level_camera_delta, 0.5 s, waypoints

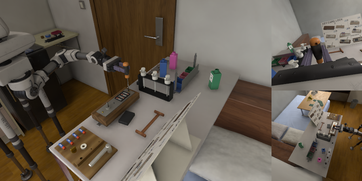R -91 477 864, 80 7 -60, -60 -1 -80, 31. Base. Camera 679, -4 59 81, 100 7 0

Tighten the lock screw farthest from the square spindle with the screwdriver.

R499502500501535499470 B500500500
